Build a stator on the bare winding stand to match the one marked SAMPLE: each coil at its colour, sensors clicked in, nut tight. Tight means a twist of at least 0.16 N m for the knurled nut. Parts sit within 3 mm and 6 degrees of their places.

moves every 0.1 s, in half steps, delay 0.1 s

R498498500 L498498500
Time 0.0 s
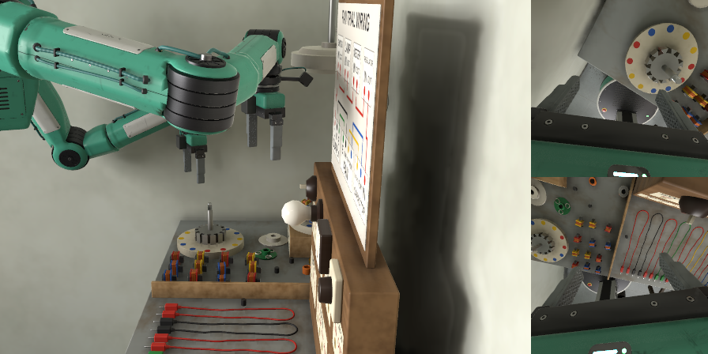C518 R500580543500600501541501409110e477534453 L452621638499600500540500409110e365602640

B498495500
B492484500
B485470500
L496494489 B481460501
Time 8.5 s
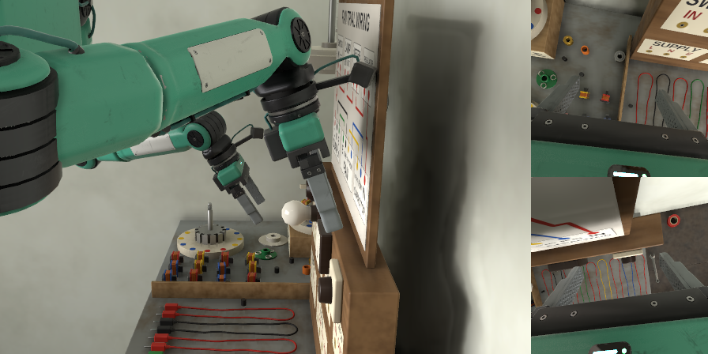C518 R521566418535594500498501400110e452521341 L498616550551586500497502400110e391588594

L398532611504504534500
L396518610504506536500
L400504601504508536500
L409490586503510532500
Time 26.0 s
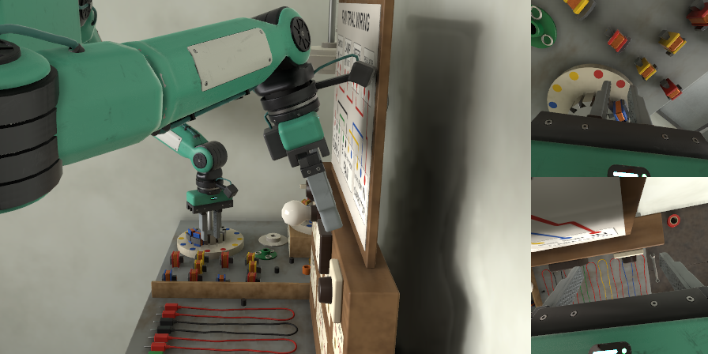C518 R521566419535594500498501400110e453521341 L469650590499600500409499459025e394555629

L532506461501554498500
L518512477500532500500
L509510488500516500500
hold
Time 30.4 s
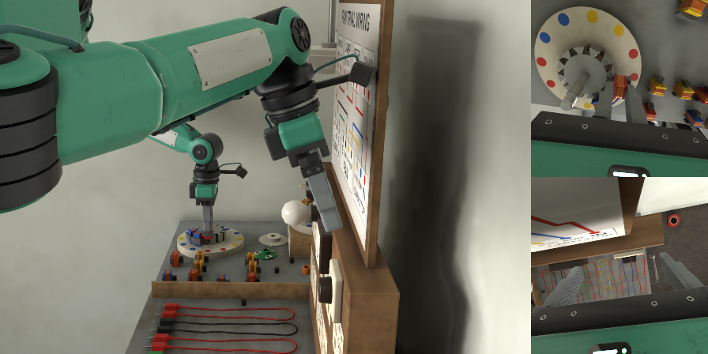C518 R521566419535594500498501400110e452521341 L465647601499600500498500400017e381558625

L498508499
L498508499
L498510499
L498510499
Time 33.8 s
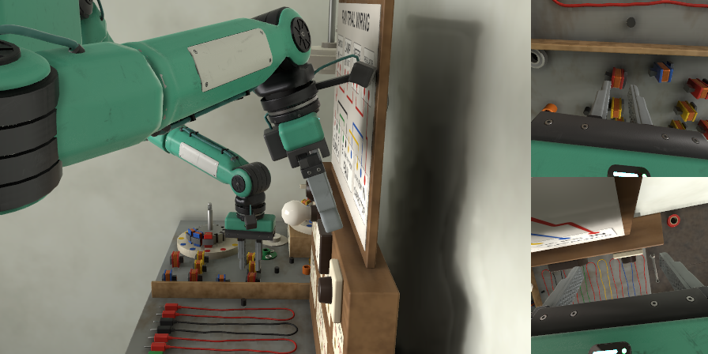C518 R521566419535594500498501400110e452521340 L495652553500600501401500516025e422573609

L503508497
L501512496
L499514497
L498516499
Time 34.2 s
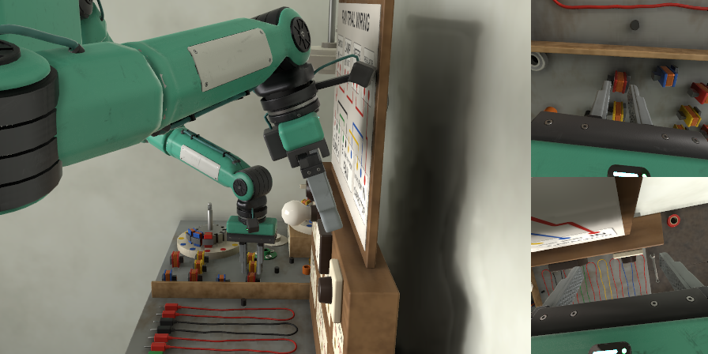C518 R521566419535594500498501400110e452521340 L496654553500600500401500515025e423574608

L498516499
L498514499
L497508501
L497504501500500500482
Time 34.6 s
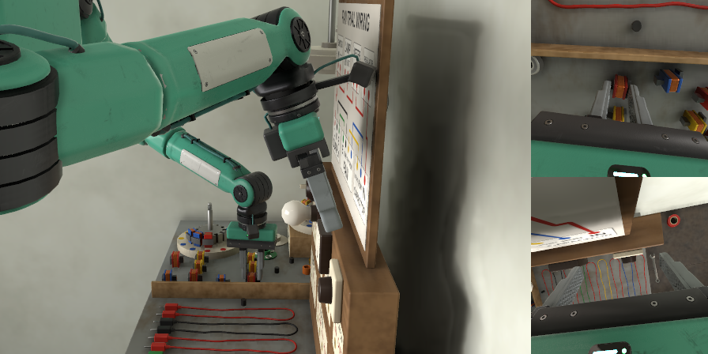C518 R521566419535594500498501400110e452521340 L496657552500600500401500515025e423575606

hold
hold
hold
L497502501
L496492505500496500500
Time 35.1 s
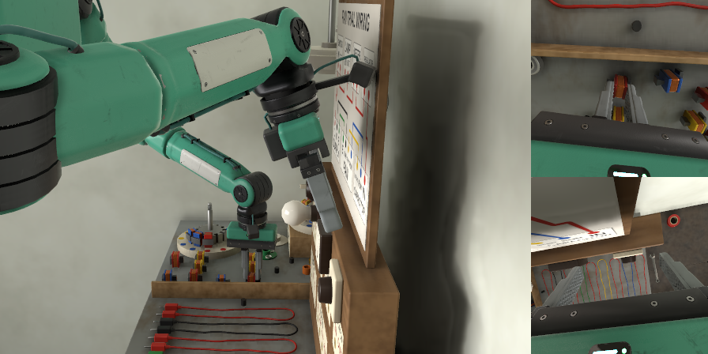C518 R521566419535594500498501400110e452521341 L496657552500600500401500515017e423575606

L494476510500488500500
L487448523500470500500
L480432541500448500500e466484532
L471442559499426502500e451484533
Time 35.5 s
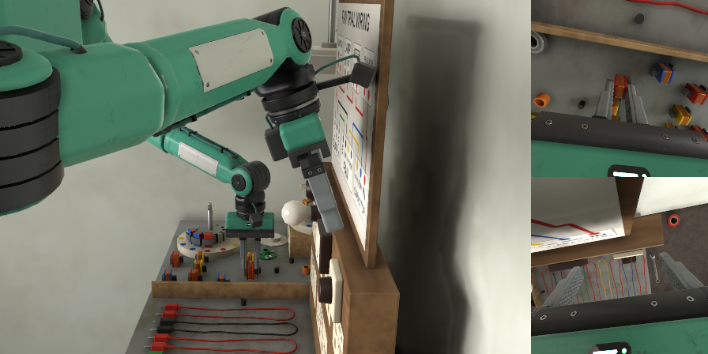C518 R522566419535594500498501400110e452521341 L494650556500600500400500497017e421573609

L464460570499410502500e442484529
L462478577500402500500e437488525
L463494580502400501500
L461500579501398503500
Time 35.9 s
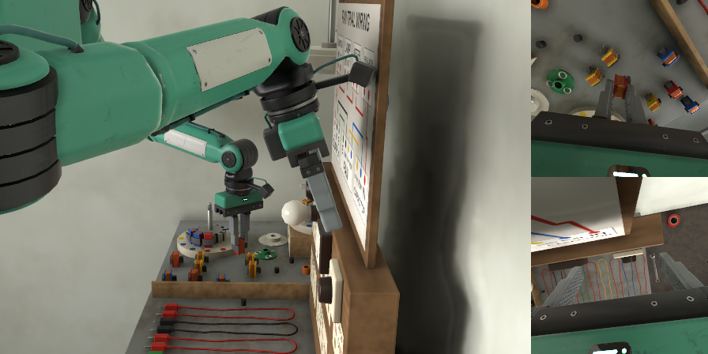C518 R521566419535594500498501400110e452521340 L486643572500600500425500434017e407570617

L462500577501398503500
L462498577500400500500
L462498577502402501500e438502493
L466500572502408501500
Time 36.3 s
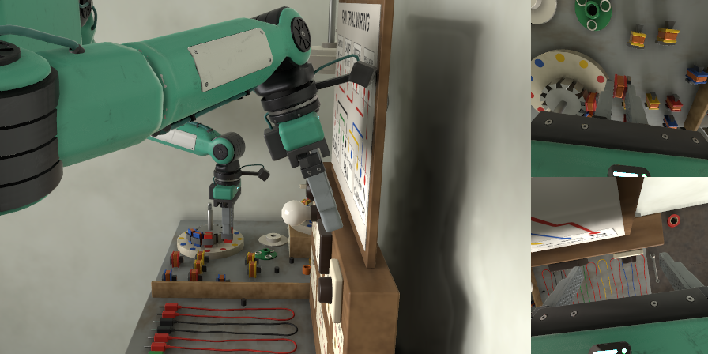C518 R521566419535594500498501400110e452521340 L478643590499600499493499400017e393568619

L470504561502418501500
L477510543502442501500
L485518527502466501500
L493512512501484498500
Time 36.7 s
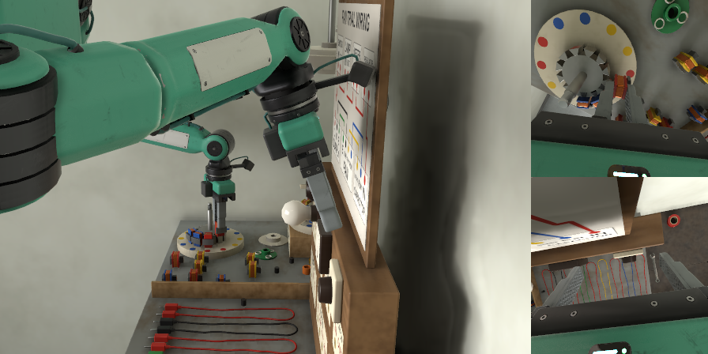C518 R521566419535594500498501400110e452521341 L472645602498600499545500411017e382570616

hold
L498498499500500500500
hold
hold
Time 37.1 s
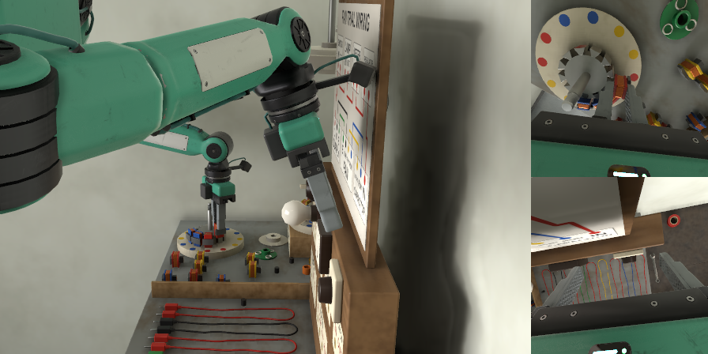C518 R521566419535594500498501400110e452521341 L472646603499600499549500413017e381570615

L497502497
L497506497
L497508497
L498508499
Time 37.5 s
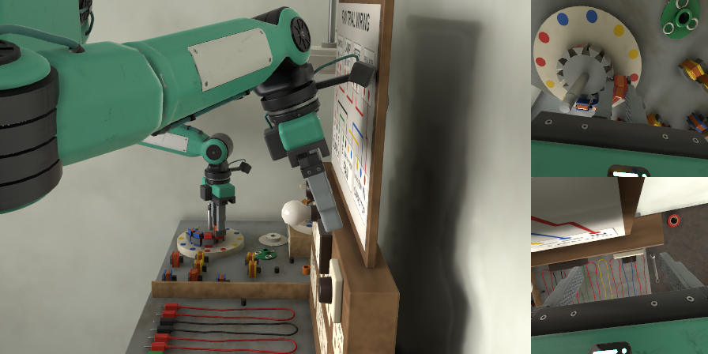C518 R521566419535594500498501400110e452521341 L472648603499600499549500413017e381571615

L498508499
L498508499
L498508499
L498510499
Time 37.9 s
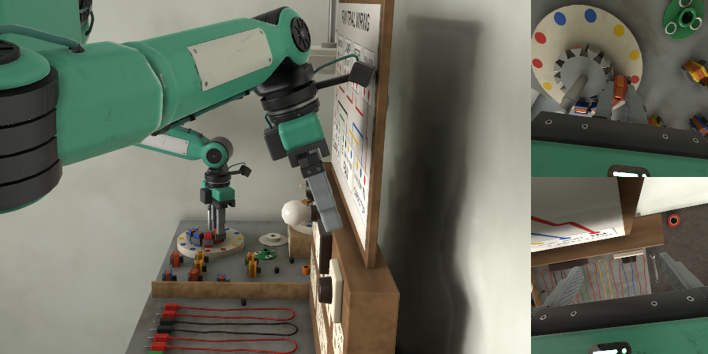C518 R521566419535594500498501400110e452521341 L471650603499600499549500413017e382572614

L498510499
L498508499
L498504499
hold
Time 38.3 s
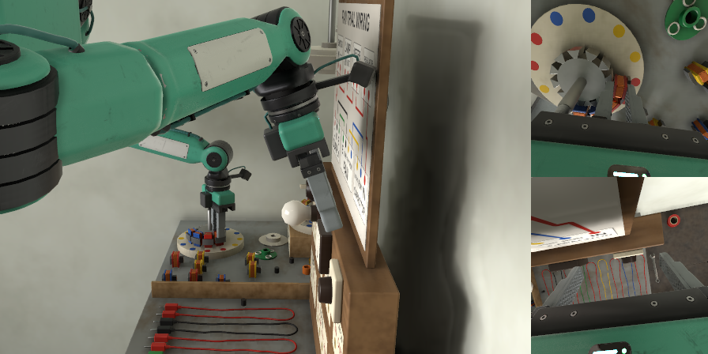C518 R521566419535594500498501400110e452521341 L471652602499600499549500413017e382572613

hold
L498498499502500501510
L498498499502500501508
hold
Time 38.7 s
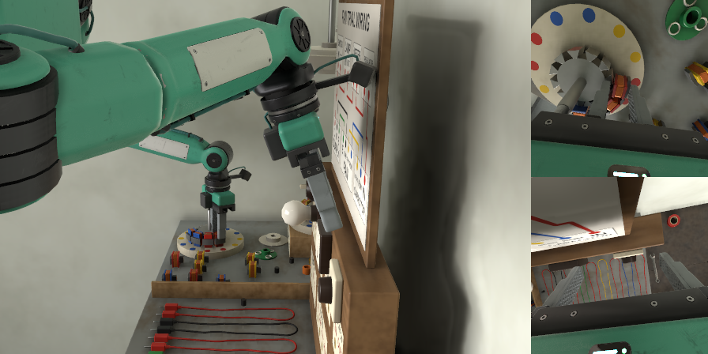C518 R521566419535594500498501400110e452521341 L472652602498600500549501413026e382573613

L497488497501498498500
L496474494501496498500
L492472476500478500500
L486478452500456500500
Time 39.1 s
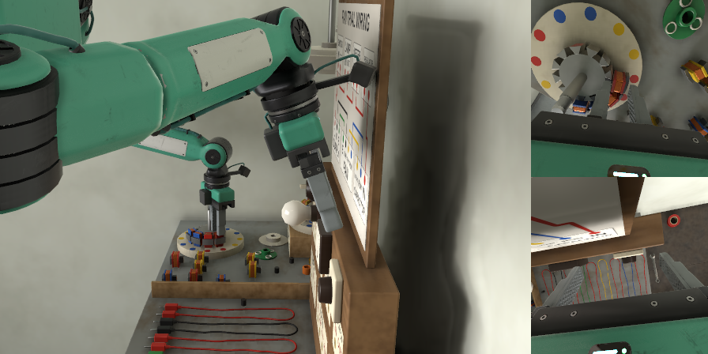C518 R521566419535594500498501400110e452521341 L471649602499600500552501415025e381572613

L476488422500432500500
L470494400500410500500
L469504392500404500500
L470512400500408500500
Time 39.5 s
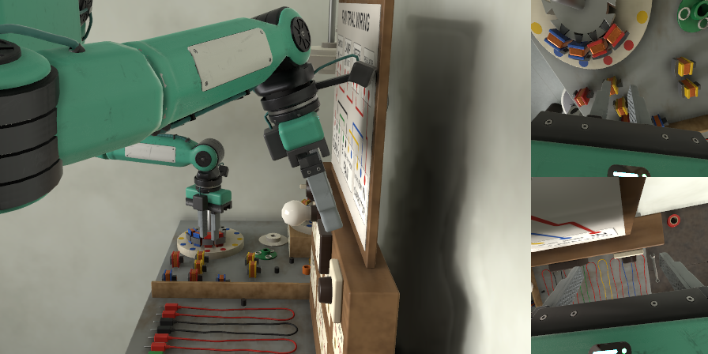C518 R521566419535594500498501400110e452521341 L466647583499600500590501456025e375582599

L476522422500430500500
L485526451502456501500
L493520478502478501500
L498508495
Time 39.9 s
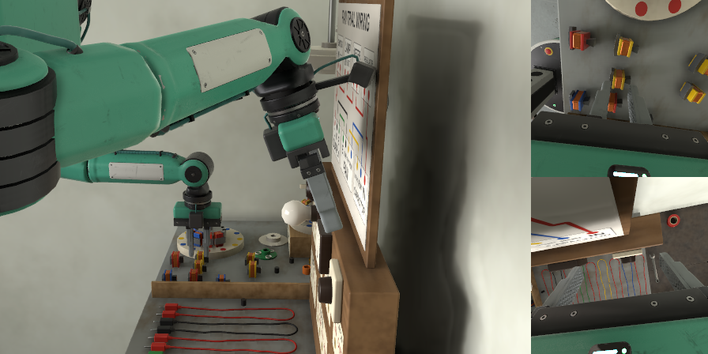C518 R521566418535594500498501400110e452521341 L462652568498600500600502501025e369592577

hold
L497498501498500499500
hold
hold
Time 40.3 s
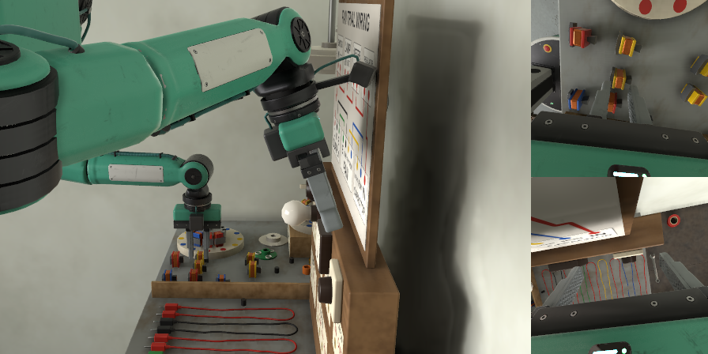C518 R521566419535594500498501400110e452521341 L462652568498600500600502502025e369592575

L497506501500498500500
L496512505500496500500
L498516506
L497518503
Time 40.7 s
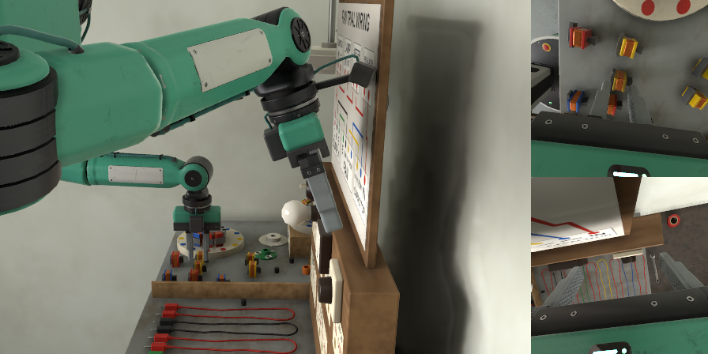C518 R521566418535594500498501400110e452521341 L462654568498600499600502504025e369592575

L497518501
L498514499501500498500
L500508500e502500505
L498504499500500500482
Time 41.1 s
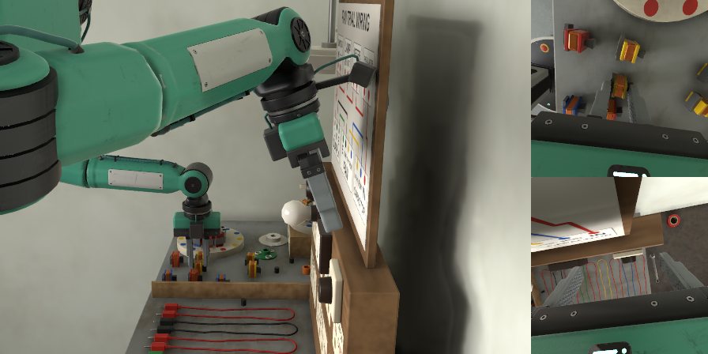C518 R521566419535594500498501400110e452521341 L461658568499600500600501504025e369592574

hold
hold
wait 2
L497492501
L497478501
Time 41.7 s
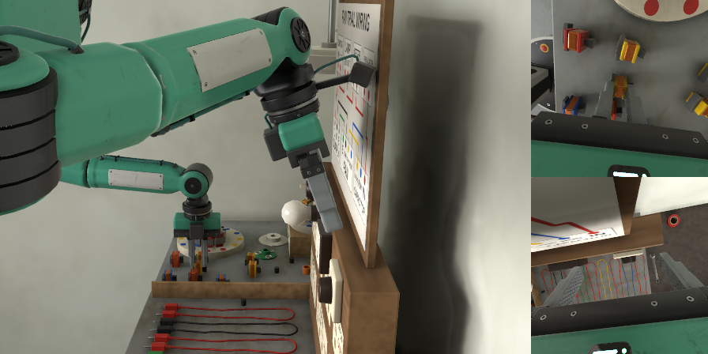C518 R521566418535594500498501400110e452521341 L462658568499600500600501504017e369592575

L497452514
L493430529
L487428557500502500500
L478438584
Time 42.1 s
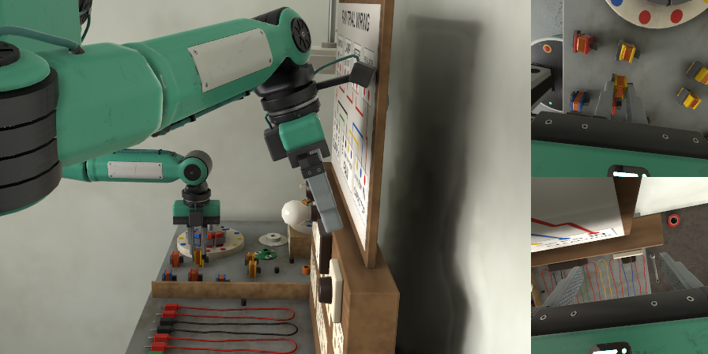C518 R521566418535594500498501400110e452521341 L461648572499600500600501504017e368591577

L474458606500504500500e481464561
L474480618500506500500e480460563
L474492618e482464553
L475498610500504500500
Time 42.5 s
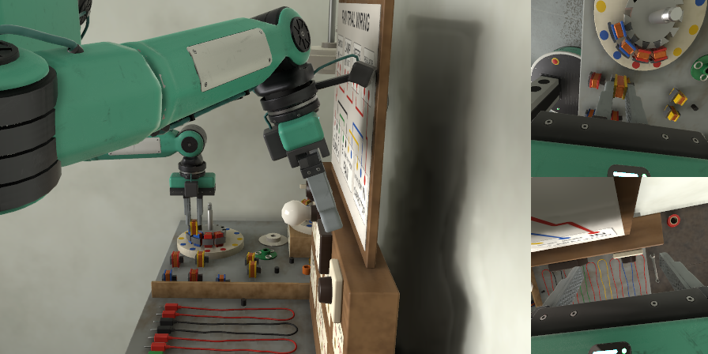C518 R521566419535594500498501400110e452521341 L456639594499600499600501501017e363583590

L478510590
L484524563
L489530534
L495528513
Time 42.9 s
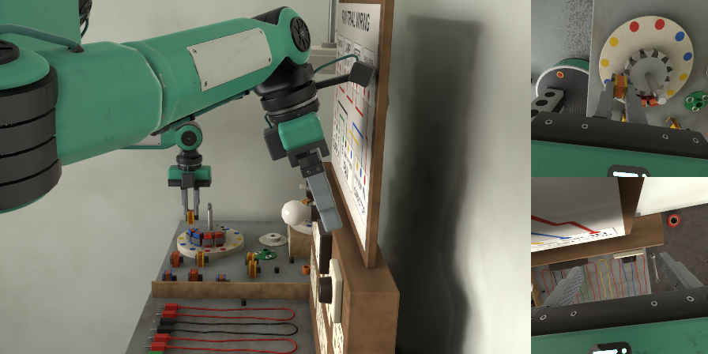C518 R521566419535594500498501400110e452521341 L451642613499600499600501499017e360578597

L497516501
L498504499
hold
hold
hold
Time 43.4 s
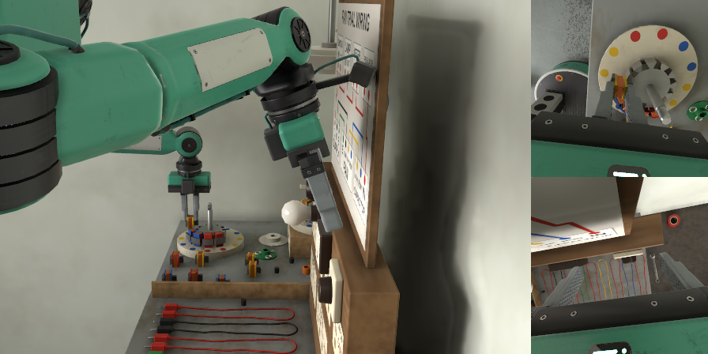C518 R521566419535594500498501400110e453521341 L451646615499600499600501499017e361579596

L497502497500502500500
L497504492
L498506493
L499508497
L498510499
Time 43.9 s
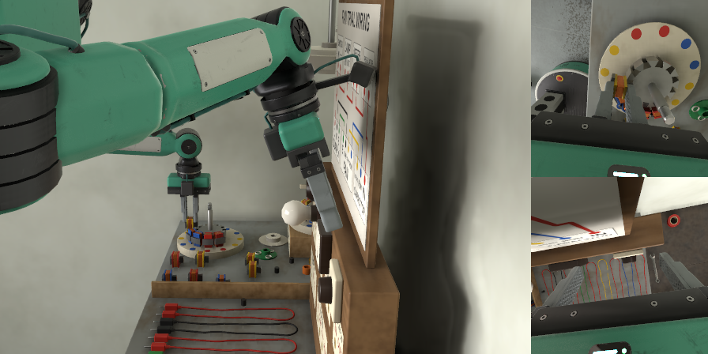C518 R521566419535594500498501400110e453521341 L451647614499600499600501498017e361579596

L498510499
L498508499
L498508499
L498510499
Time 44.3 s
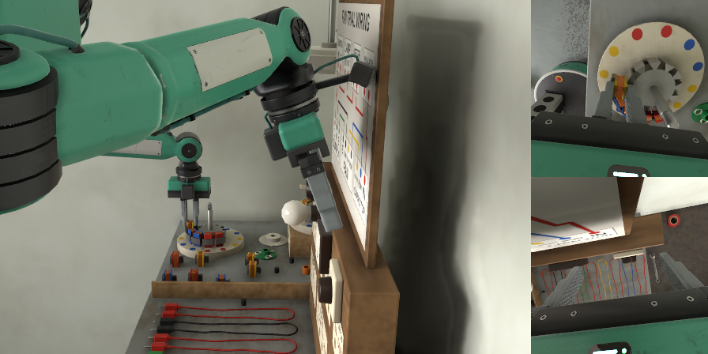C518 R521566419535594500498501400110e453521341 L451650614499600499600501498017e361580595

L498510499
L498508499
L499506497
hold
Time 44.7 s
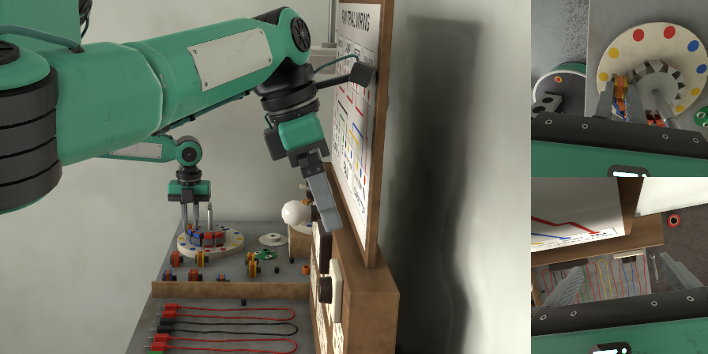C518 R521566419535594500498501400110e453521341 L451652614499600499600501498017e362580594

hold
L498498499500502500510
L499498497500502500508
L499496497
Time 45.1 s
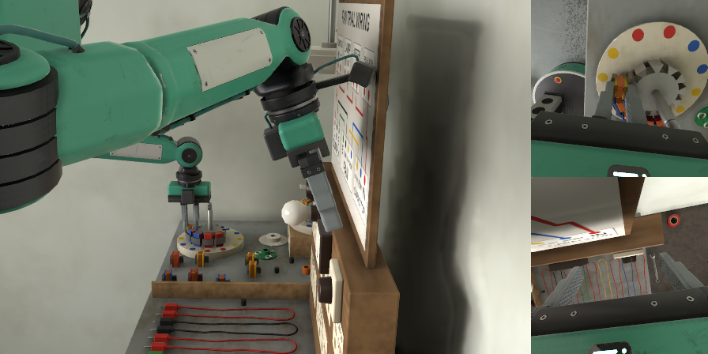C518 R521566419535594500498501400110e453521341 L451653614499600499600501498017e362580594

L500486496
L502474490
L506472472
L512476451500502500500
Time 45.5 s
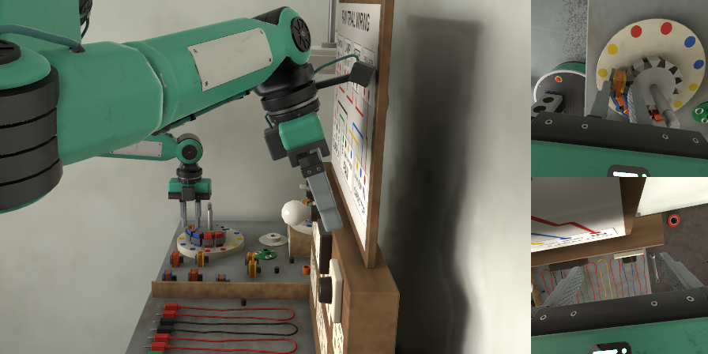C518 R521566419535594500498501400110e453521341 L452650613499600499600501498025e361580595

L521486422e515516482
L529496402500502500500e523524473
L531506398e527530463
L527514408500502500500
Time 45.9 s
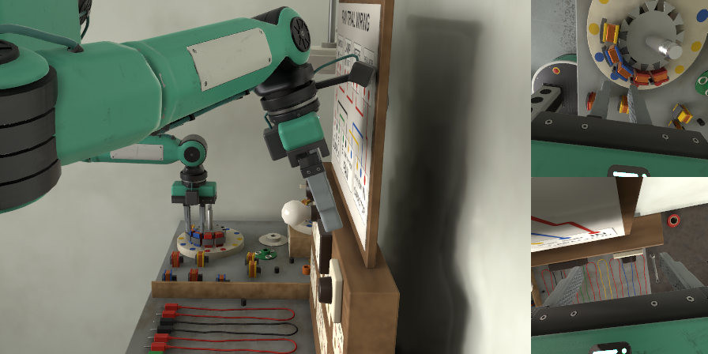C518 R521566419535594500498501400110e452521341 L457648595499600500600501496025e364584590

L520520433
L511522459498502499500
L505514482
L500504496
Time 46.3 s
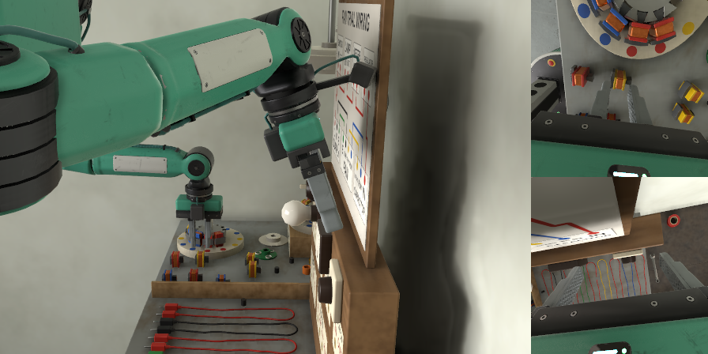C518 R521566418535594500498501400110e452521341 L462652581499600500600501495025e368589583

hold
hold
L497506501500496500500
L495514502500494500500
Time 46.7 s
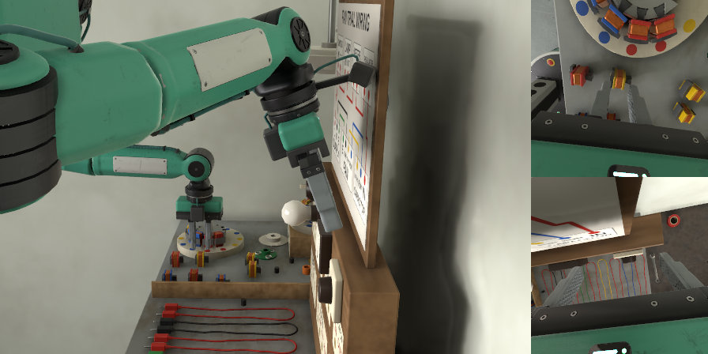C518 R521566419535594500498501400110e452521341 L462652581499600500600501495025e369589583

L497520503500494500500
L497520501
L498516499
L497514501
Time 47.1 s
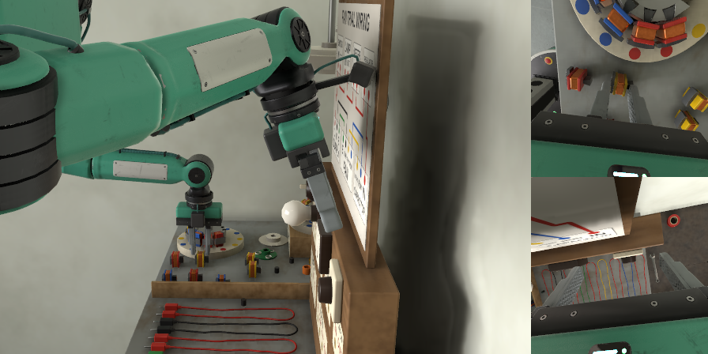C518 R521566419535594500498501400110e452521341 L461657582499600499600501498025e369590581

L499508502
L500502500500500500482
hold
hold
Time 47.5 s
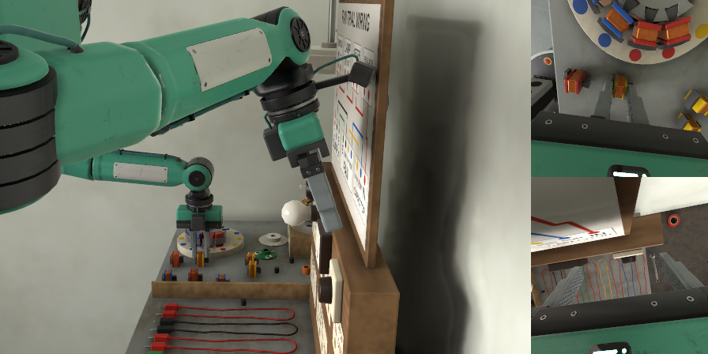C518 R521566419535594500498501400110e452521341 L461658582498600500600502498017e369590581

hold
L497500501
L497488501
L497470503500502500500
L490440520500508500500
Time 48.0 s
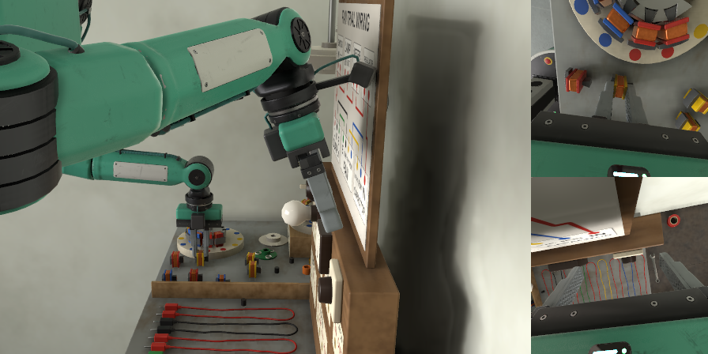C518 R521566419535594500498501400110e452521341 L461656582499600499600501498017e369590581

L480420541500516500500
L471426575500528500500e474452578
L467446603500540500500
L470470621500546500500
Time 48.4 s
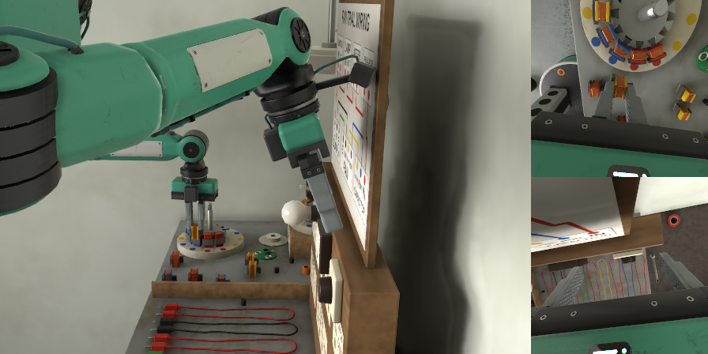C518 R521566418535594500498501400110e452521341 L457641594499600500598501482017e364583591

L478492624500544500500
L488508603500536500500
L496520571500526500500
L498528538502516501500
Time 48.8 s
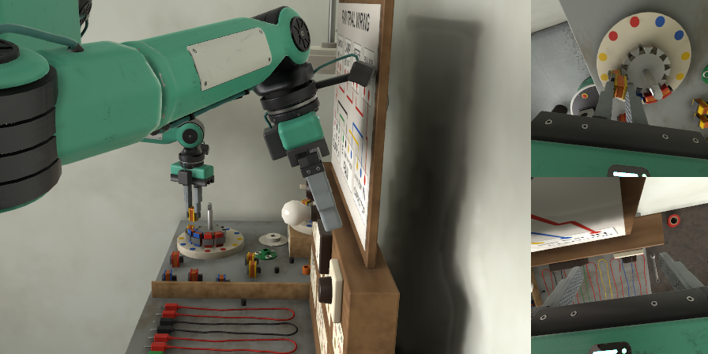C518 R521566419535594500498501400110e452521341 L453641618499600499588500453017e361570608

L499528515
L497516501
L497504497
hold
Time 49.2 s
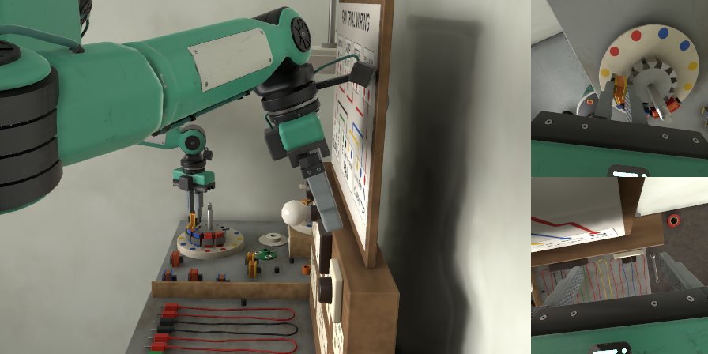C518 R521566419535594500498501400110e453521341 L453646622499600500586501449017e363570609

hold
hold
L498502499
L497506497
L497508497
